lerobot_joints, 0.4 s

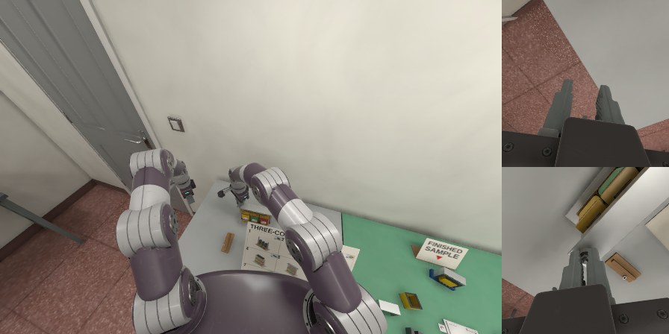R joints -33 57 20 57 0 47 82, 495 94 156, 0 0 -100, -75 -66 0, 9. L joints 21 43 26 74 0 37 -76, 494 353 171, 0 0 -100, -82 -57 0, 31. Torso joints 827. Base. Camera 24 8 905, 70 4 -71, 6 -100 0
{"right_j1.pos": -32.9, "right_j2.pos": 56.7, "right_j3.pos": 19.9, "right_j4.pos": 56.8, "right_j5.pos": 0.2, "right_j6.pos": 46.6, "right_j7.pos": 81.5, "right_grip.pos": 10, "left_j1.pos": 20.5, "left_j2.pos": 43.3, "left_j3.pos": 25.9, "left_j4.pos": 73.6, "left_j5.pos": -0.1, "left_j6.pos": 37.0, "left_j7.pos": -75.9, "left_grip.pos": 33, "t1.pos": 827.3, "forward.pos": 0.0, "left.pos": 0.0, "turn_left.pos": 0.0}

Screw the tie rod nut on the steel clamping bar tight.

{"right_j1.pos": -32.7, "right_j2.pos": 56.6, "right_j3.pos": 19.9, "right_j4.pos": 56.9, "right_j5.pos": 0.3, "right_j6.pos": 46.5, "right_j7.pos": 103.0, "right_grip.pos": 0, "left_j1.pos": 20.5, "left_j2.pos": 43.3, "left_j3.pos": 25.9, "left_j4.pos": 73.6, "left_j5.pos": -0.1, "left_j6.pos": 37.0, "left_j7.pos": -75.9, "left_grip.pos": 33, "t1.pos": 827.4, "forward.pos": 0.1, "left.pos": 0.0, "turn_left.pos": 0.0}
